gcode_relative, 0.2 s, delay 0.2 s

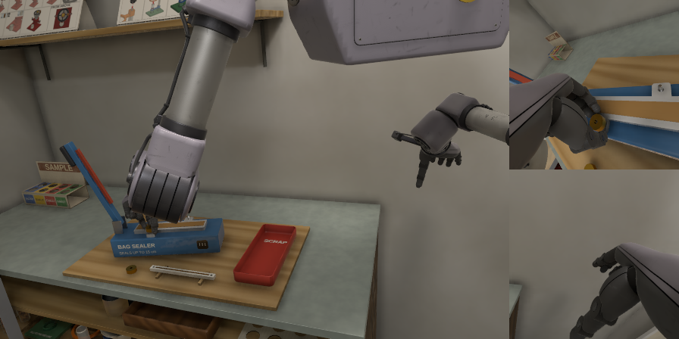R 304 -285 172, 33 -8 -94, 55 -79 26, 96, tips 15 -12 123, 26 105 124, 5 106 125, -16 106 122, -40 102 103. L 397 473 101, -1 1 -100, -90 -44 0, 33, tips 15 -23 125, 23 -70 126, 5 -71 125, -11 -40 65, -27 -38 59. Base. Camera -562 318 570, 93 -14 -34, -18 -98 -9

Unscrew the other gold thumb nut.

T2 G91 G1 X-0.4 Y0.8 Z-0.7 A0.1 B0.2 C-19.9 S32.6
